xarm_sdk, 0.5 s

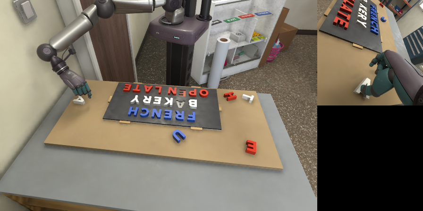R 625 -188 70, -1 1 -100, -3 100 1, 38, tips 15 11 124, 15 83 126, 6 44 74, -10 40 66, -22 39 60. Base. Camera 1029 491 682, -60 -36 -71, -50 86 -2
arm.set_servo_cartesian([625.4, -187.8, 70.2, 179.6, -0.5, -178.5])
arm.set_gripper_position(333)
arm.move_thumb(15.1, 10.6, 124.2)
arm.move_index(15.3, 82.8, 125.7)
arm.move_middle(5.9, 43.6, 74.1)
arm.move_ring(-10.0, 39.9, 66.0)
arm.move_little(-21.5, 38.8, 59.8)
base.move(0.0, 0.0, 0.0)

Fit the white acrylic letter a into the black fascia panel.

arm.set_servo_cartesian([646.4, -204.7, 61.7, 180.0, -0.1, -181.1])
arm.set_gripper_position(331)
arm.move_thumb(15.1, 10.7, 124.3)
arm.move_index(15.4, 83.4, 125.7)
arm.move_middle(5.8, 43.8, 73.5)
arm.move_ring(-10.1, 40.2, 65.6)
arm.move_little(-21.3, 38.8, 59.8)
base.move(0.0, 0.1, 0.0)
